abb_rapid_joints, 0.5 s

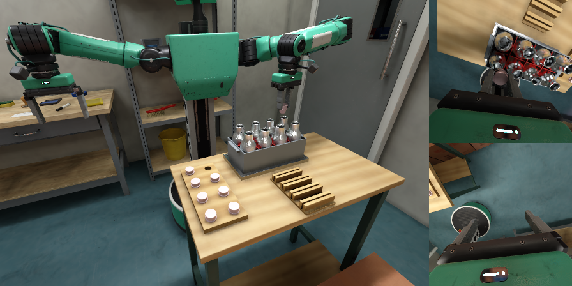R joints 5 105 -1 110 105 -89 19, 440 -535 257, 0 0 -100, 0 -100 0, 110. L joints 110 51 -105 122 -79 84 -97, 477 212 209, 1 0 -100, 25 -97 0, 30. Torso joints 585. Base. Camera 1134 -253 466, -85 23 -48, 28 96 -4
T_ROB_R: MoveAbsJ [5.2,104.9,-1.1,109.8,105.4,-88.9,18.9], vmax, fine, tool0;
T_ROB_R: g_MoveTo 110.0;
T_ROB_L: MoveAbsJ [109.9,51.2,-104.6,122.3,-79.5,84.2,-96.6], vmax, fine, tool0;
T_ROB_L: g_MoveTo 30.0;
Set_torso [584.8];
Set_base [0.0,0.0,0.0];

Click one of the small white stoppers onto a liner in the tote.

T_ROB_R: MoveAbsJ [5.2,104.9,-1.1,109.9,105.4,-88.9,19.0], vmax, fine, tool0;
T_ROB_L: MoveAbsJ [110.0,52.9,-104.8,122.7,-79.7,84.8,-97.8], vmax, fine, tool0;
T_ROB_L: g_MoveTo 0.0;
